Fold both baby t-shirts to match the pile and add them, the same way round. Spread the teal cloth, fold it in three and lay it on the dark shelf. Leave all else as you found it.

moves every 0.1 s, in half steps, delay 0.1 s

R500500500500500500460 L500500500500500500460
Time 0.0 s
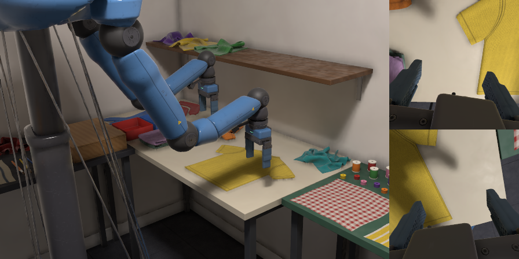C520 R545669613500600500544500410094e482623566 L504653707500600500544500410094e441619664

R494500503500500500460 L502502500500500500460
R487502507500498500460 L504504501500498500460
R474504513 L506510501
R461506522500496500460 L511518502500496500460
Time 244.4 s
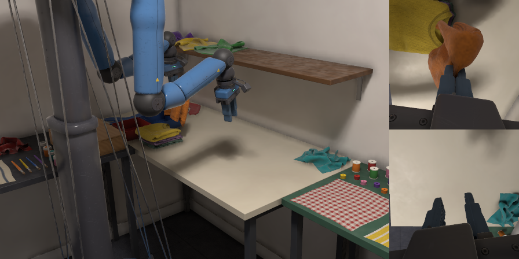C520 R524637641511598518551479583032e458599582 L469635744507599507581490558005e409596685

L520498539500498498500
L513498524
L506498511
L502500502500500500500
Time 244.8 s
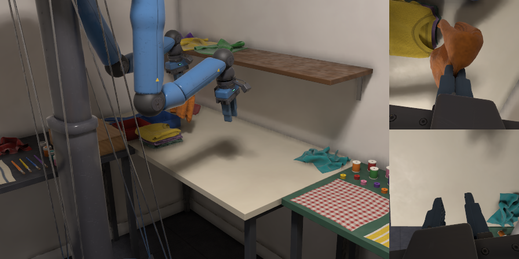C520 R524637641511598518551479583032e458599582 L473635752508599506581490558005e415592692

hold
hold
hold
hold
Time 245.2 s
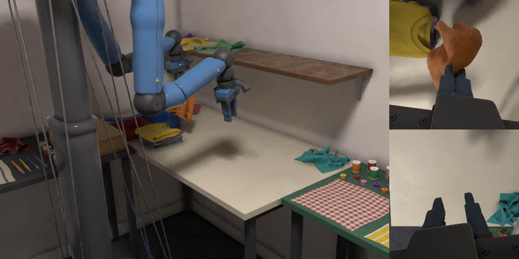C520 R524637641511598518551479583032e458599582 L474635753508599506581489558005e415592692

hold
hold
hold
hold
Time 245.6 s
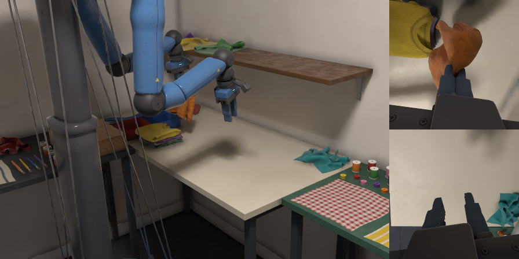C520 R524637641511598518551479583032e458599582 L474635753508599506581490558005e415592692

hold
hold
hold
hold
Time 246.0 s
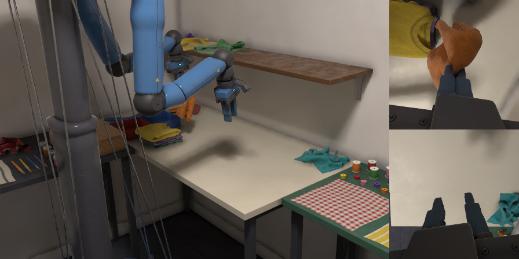C520 R524637641511598518551479583032e458599582 L474635753508599506581489558005e415592692

hold
hold
hold
hold
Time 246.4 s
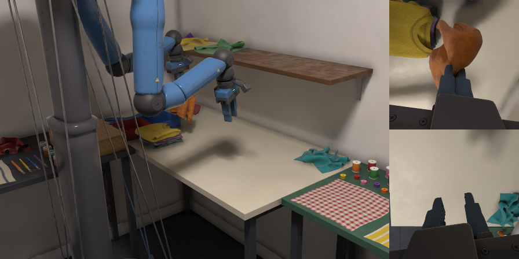C520 R524637641511598518551479583032e458599582 L474635753508599506581490558005e415592692

L496504499503500495500
L493510497508500488500
L490518492513500481500
L486520489516500477500
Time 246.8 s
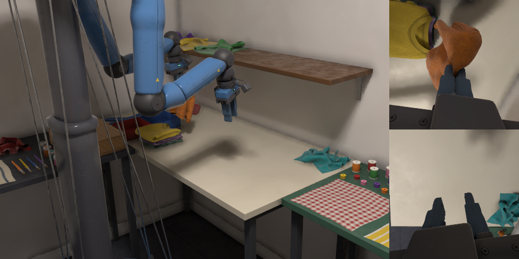C520 R524637641511598518551479583032e458599582 L473637753512599509580485558005e412593690

L481522487516500477500
L481522485516500479500
L476522482515500481500
L470522479511500486500
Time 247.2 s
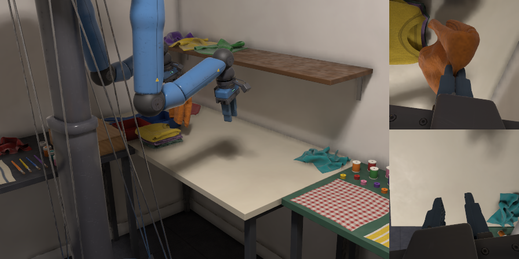C520 R524637641511598518551479583032e458599582 L470641750527594519577467555005e401598678

L466520474510500488500
L464518472510498488500
L464520474508500488500
L464524474506500489500
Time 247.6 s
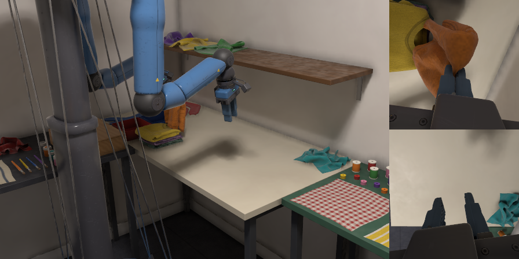C520 R524637641511598518551479583032e458599582 L463646745537589527572454552005e390600666

L467524476506500491500
L469522477507500493500
L476520482505500495500
L483514487503500495500
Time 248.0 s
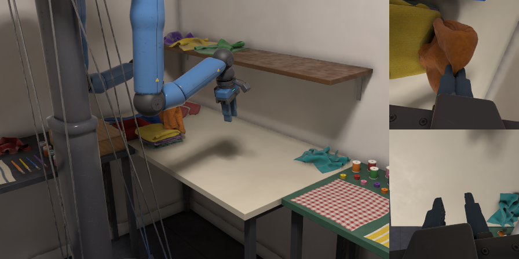C520 R524637641511598518551479583032e458599582 L455651739545583532568445549005e382599655

hold
L498502498
hold
hold
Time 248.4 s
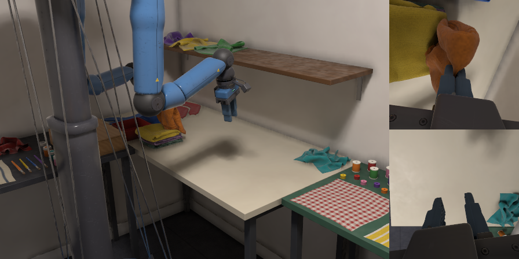C520 R524637641511598518551479583032e458599582 L453653737547582533567443548005e380599652

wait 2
L500498500
hold
L495504497502500498500
L488510490
L479516484504500497500
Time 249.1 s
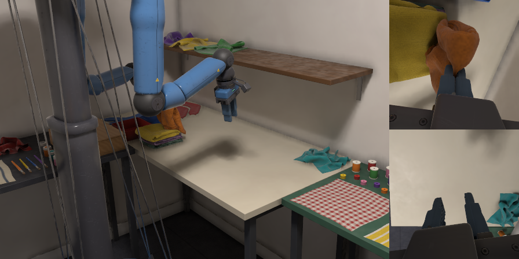C520 R524637641511598518551479583032e458599582 L452654737547582533566442548005e380599651

L474520481503500495500
L474522481503500495500
L474524481503500495500
L476524482503500495500
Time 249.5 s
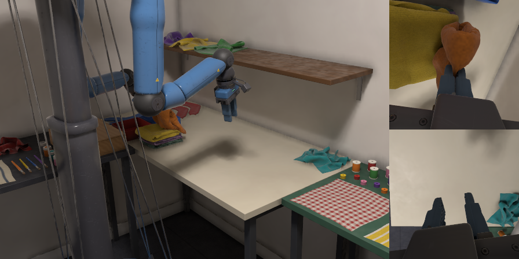C520 R524637641511598518551479583032e458599582 L447658734549580535565440546005e378597645

L481524487503500495500
L483526487504500497500
L484526489504500497500
L486526489503500495500
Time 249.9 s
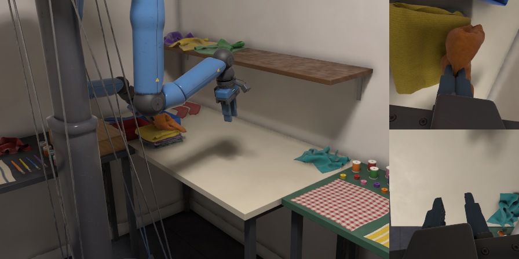C520 R524637641511598518551479583032e458599582 L442664730552577537563436545005e376596640

L486522491
L488520492502500498500
L491522494
L493520495
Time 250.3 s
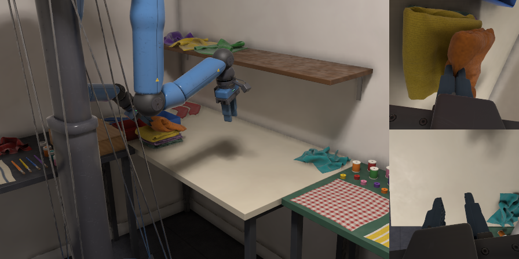C520 R524637641511598518551479583032e458599582 L440668728553575538561434544005e377595638

L495518497502500498500
L497514496
L497508496
L498504498
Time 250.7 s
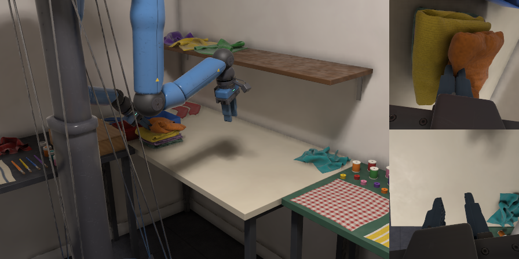C520 R524637641511598518551479583032e458599582 L438673727555574539560433543005e378595638

hold
hold
hold
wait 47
L498500500500498500500
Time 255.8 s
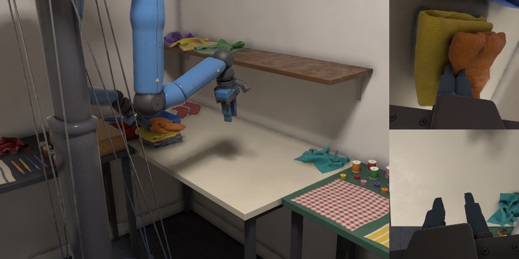C520 R524637641511598518551479583032e458599582 L438674727555574539560433543005e378595638

L496498499500494500500
L493498497500492500500
L491500498500490502500
L489500498498490502500
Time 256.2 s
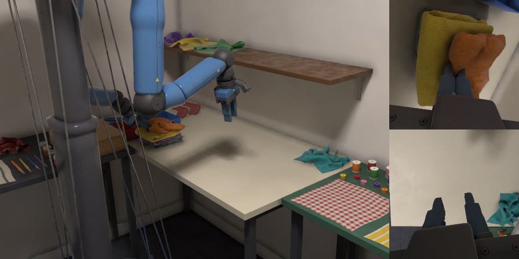C520 R524637641511598518551479583032e458599582 L437674727552575541558433546005e377595637

L491498498498490500500
L494500499500492500500
L494500499500494500500
hold
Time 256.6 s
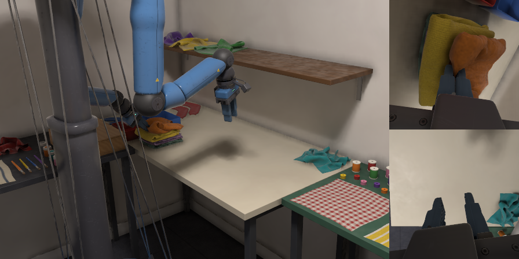C520 R524637641511598518551479583032e458599582 L435674726549575544556434550005e375594636

hold
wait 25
L500498500497500505527
L500496498493500507500
L500494498492502510500
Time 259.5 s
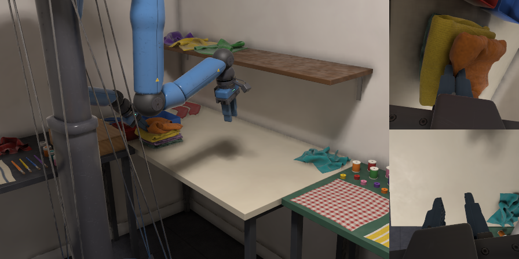C520 R524637641511598518551479583032e458599582 L435674726548576543556436552005e375594636

L498494498490502512500
L493492497488502512500
L491492494486504513500
L486494489487506515500
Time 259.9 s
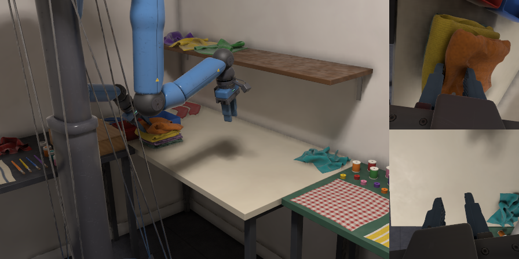C520 R524637641511598518551479583032e458599582 L434672726541583537562445555032e375595638

L483492485487506517500
L485490485487504515500
L487488486489504514500
L489484488489504514500
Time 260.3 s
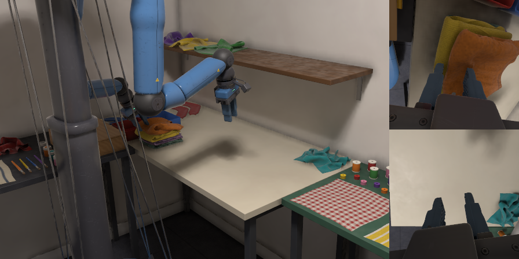C520 R524637641511598518551479583032e458599582 L431671723533590528570457557032e376595639

L494478489488504512500
L496472491490504512500
L496468491491504514500
L496466491492504512500
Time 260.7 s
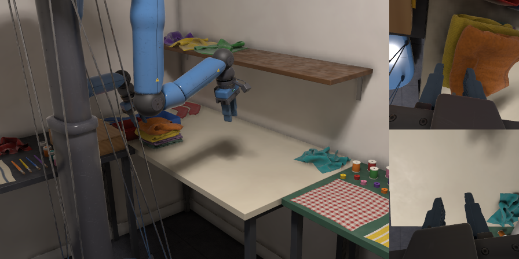C520 R524637641511598518551479583032e458599582 L429666720523596518576470558032e376596641

L498468492492504510500
L499474494493502507500
L500482498497502505500
L500492498
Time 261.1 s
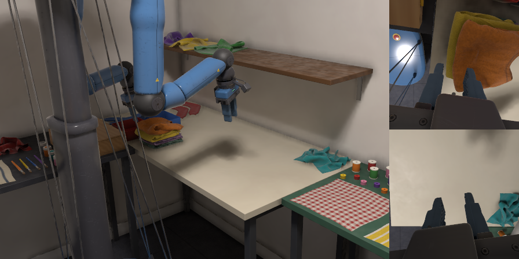C520 R524637641511598518551479583032e458599582 L428659719516598512579480558032e376597644

hold
hold
hold
L516500501498500502500
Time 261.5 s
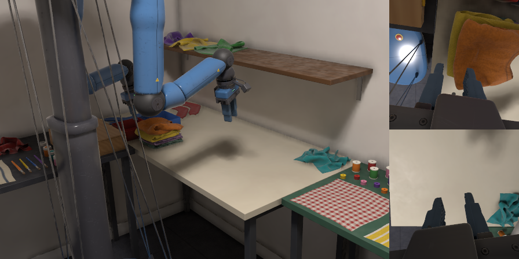C520 R524637641511598518551479583032e458599582 L428658718515598511580481557032e376597644

L533502504495500505500
L550502507493500507500
L558504505494500509500
L555504502492500510500
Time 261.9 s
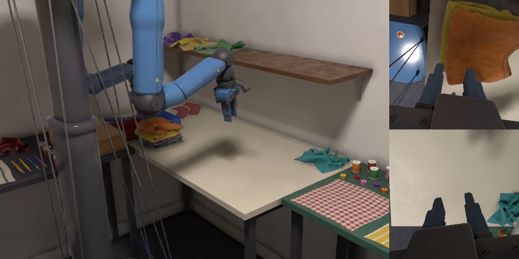C520 R524637641511598518551479583032e458599582 L437658719511599508581487558032e378599651

L542506498492500510500
L526510495495500507500
L513516493495500505500
L507526493495500505500
